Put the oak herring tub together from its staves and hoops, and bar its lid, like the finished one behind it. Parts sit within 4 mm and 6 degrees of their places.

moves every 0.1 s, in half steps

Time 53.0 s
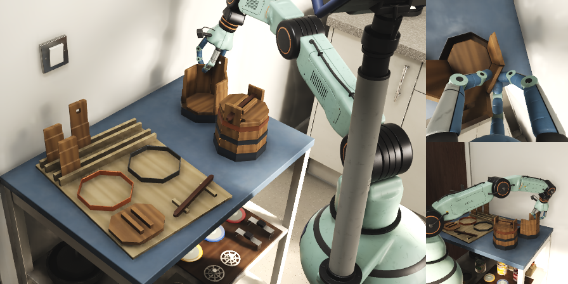C538 R511739657461592495494503600009t500482646i509505644m493506644e569669582

R500438498504496499500t500486500i517509502m482509502
R499414494515490501500t500489500i515508502m485507502
R491408485525484501500t500498501i507504502m493503502
R471424459527484501500
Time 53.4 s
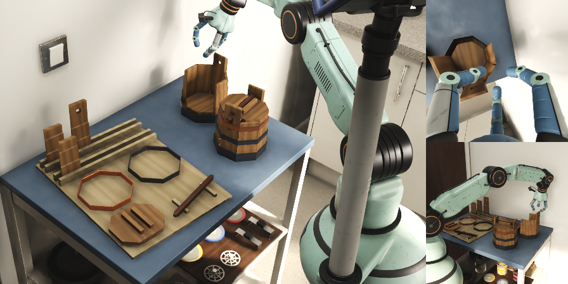C538 R509720655461592503486490598040t500471647i524514646m477513646e570655577

R453456430524486499500t500503500
R442480414520490500500
R442494412516494499500t500501500
R442500412514494499500
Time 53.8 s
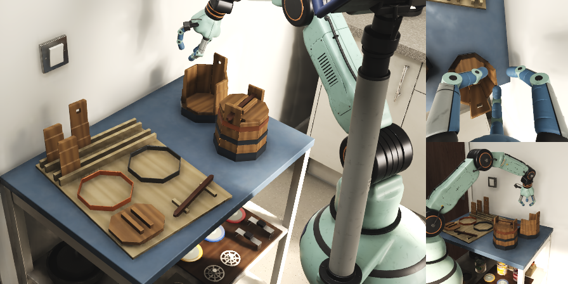C538 R497716637460591514479476595038t500473647i524514647m477513647e567635560

R439500410514492499500
R439500410512492500500
R437500411512494498500
R438502413512494498500
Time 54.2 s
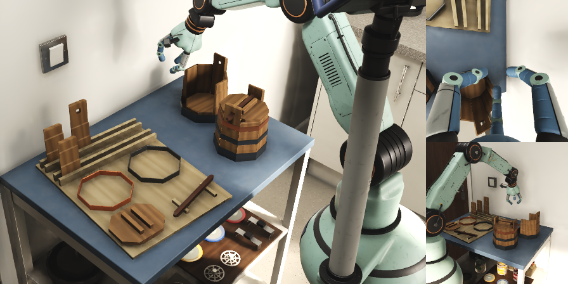C538 R484716618460589521474467591038t500473647i524514647m477513647e563626547

R438502415511492496500
R436504415509490494500
R434504415509490494500
R434506417509490494500
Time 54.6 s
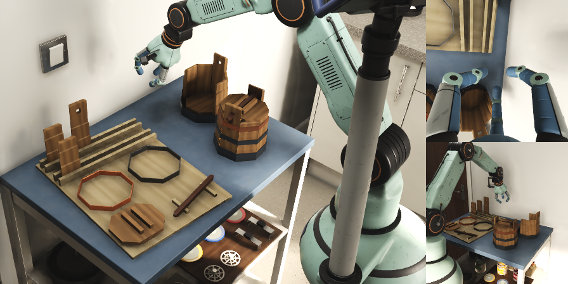C538 R472717602462589525467462586038t500473647i524514647m477513647e558624538

R432506416507490493500
R433508418504490491500
R433508420504490491500
R431508420504488489500
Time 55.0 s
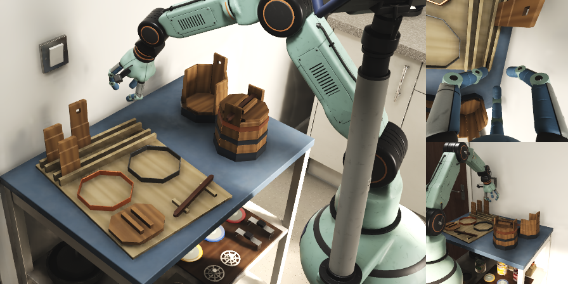C538 R457718583466590527458460581038t500473647i524514647m477513647e549627531

R429510420502486487500
R429512422500488488500
R429512422500488488500
R430510424500486488500
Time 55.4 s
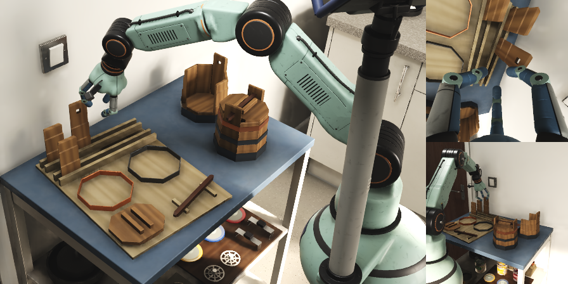C538 R440721564473593524445465576038t500473647i524514647m477513647e538635525

R429512422500486488500
R429514422500486488500
R430518426498486490500
R449528447498490492500
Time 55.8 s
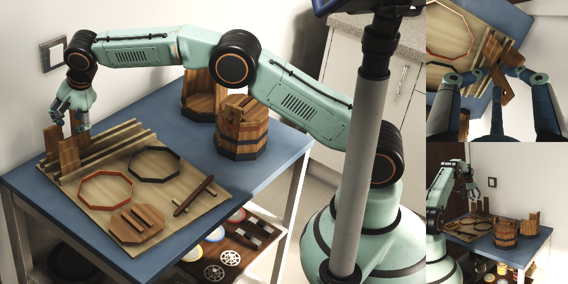C538 R427724549479595521436470571038t500473647i524514647m477513647e525652519

R471536469499494496500
R487524486
hold
hold
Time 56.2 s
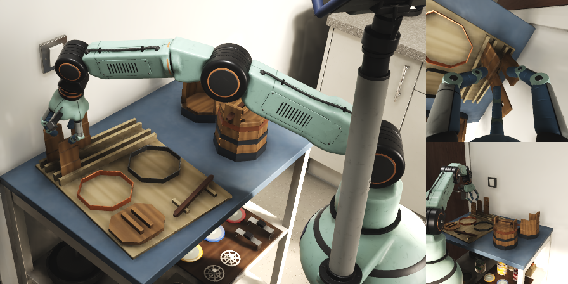C538 R423729545480596521433471569038t500473647i524514647m477513647e521660517

hold
R498518502t500506500i494497500m505497500
R497534505t500512500i489494500m511494500
R495540505t500513500i489494500m511494500
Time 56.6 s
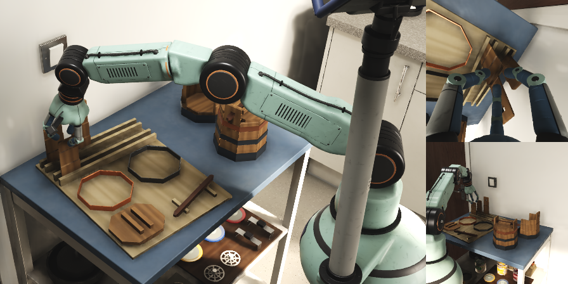C538 R423733545480596520433471569024t500481647i518510647m482510647e520661517

R496534503t500503499i497498499m503498499
R498522502t500509496i489493494m511494494
Rt500515492i481489488m518489488
Rt500520490i476486485m523486485
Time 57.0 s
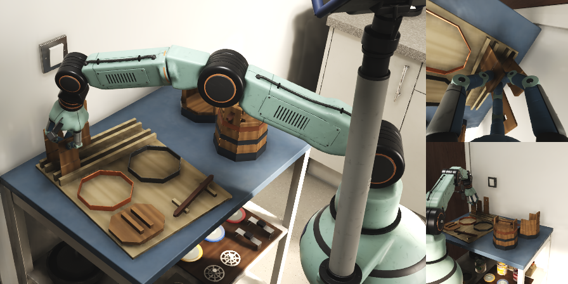C538 R422737546480596520433472569006t500486645i507507643m493507643e519664518

Ri482488487
Ri485488489m515488489
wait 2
R500470500502500500500
R502442502
